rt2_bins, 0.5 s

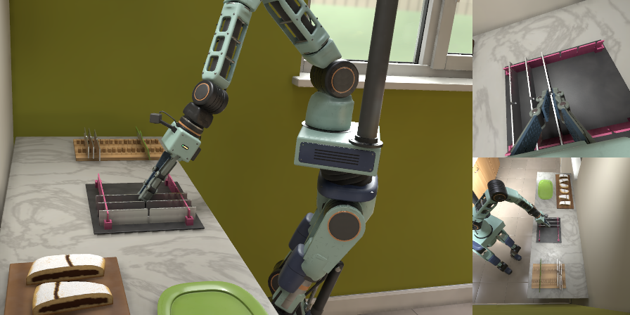R 427 404 45, 45 26 -86, 50 -87 -1, 10. Camera -32 1671 567, 18 -94 -30, -97 -21 8

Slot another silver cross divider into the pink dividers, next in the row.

0 150 102 173 129 127 113 231
